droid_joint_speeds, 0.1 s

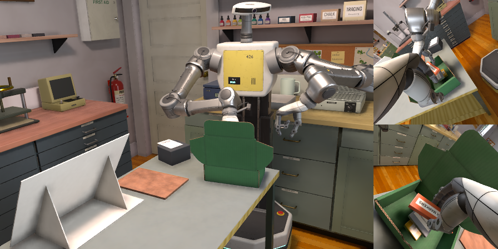R joints 57 19 -67 106 27 -85 66, 596 102 120, 0 -1 -100, 92 39 -1, 35, tips 14 24 134, 25 75 135, 7 75 135, -12 74 132. L joints 43 71 -34 108 116 -73 -53, 560 297 205, 0 -9 -100, 3 100 -9, 15, tips 15 -29 134, 16 -73 136, 7 -47 80, -11 -43 71. Torso joints 766. Base. Camera 1818 476 637, -86 -42 -30, -42 91 -5

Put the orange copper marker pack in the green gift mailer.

[-0.01, -0.02, -0.03, -0.07, -0.02, 0.06, -0.01, 0.80, -0.010, 0.000, 0.000, 0.000, 0.000, 0.000, 0.000, 0.000, 0.000, 0.000, 0.000, 0.000, -0.01, 0.00, 0.00, -0.01, 0.00, 0.00, -0.01, 0.85, 0.000, 0.000, 0.000, 0.000, 0.000, 0.000, 0.000, 0.000, 0.000, 0.000, 0.000, 0.000, 0.003, 0.000, 0.000, 0.00]
